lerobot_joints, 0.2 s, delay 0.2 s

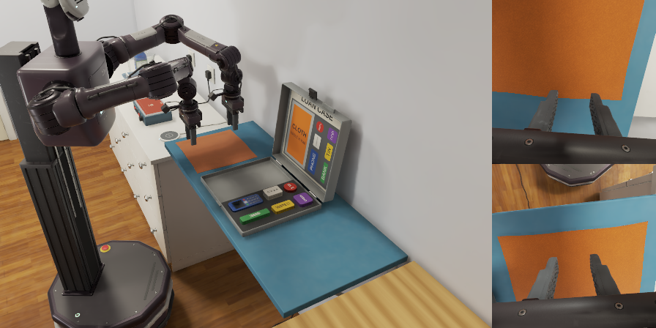R joints 103 -13 -105 82 -74 15 158, 387 147 894, 0 0 -100, -46 89 0, 40. L joints 105 42 -114 86 -77 12 160, 540 266 894, 0 -1 -100, -46 89 0, 40. Torso joints 685. Base. Camera 624 -1237 1700, -2 83 -55, 100 2 0
{"right_j1.pos": 103.2, "right_j2.pos": -13.3, "right_j3.pos": -104.5, "right_j4.pos": 81.8, "right_j5.pos": -74.1, "right_j6.pos": 15.2, "right_j7.pos": 158.2, "right_grip.pos": 36, "left_j1.pos": 104.8, "left_j2.pos": 42.4, "left_j3.pos": -113.8, "left_j4.pos": 85.5, "left_j5.pos": -77.0, "left_j6.pos": 12.0, "left_j7.pos": 159.6, "left_grip.pos": 36, "t1.pos": 685.0, "forward.pos": 0.0, "left.pos": 0.0, "turn_left.pos": 0.0}

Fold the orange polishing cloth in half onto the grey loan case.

{"right_j1.pos": 103.1, "right_j2.pos": -13.6, "right_j3.pos": -104.7, "right_j4.pos": 81.4, "right_j5.pos": -74.1, "right_j6.pos": 15.2, "right_j7.pos": 158.2, "right_grip.pos": 36, "left_j1.pos": 103.0, "left_j2.pos": 40.5, "left_j3.pos": -113.8, "left_j4.pos": 83.6, "left_j5.pos": -75.8, "left_j6.pos": 11.6, "left_j7.pos": 159.9, "left_grip.pos": 36, "t1.pos": 684.9, "forward.pos": 0.0, "left.pos": -0.3, "turn_left.pos": 0.0}
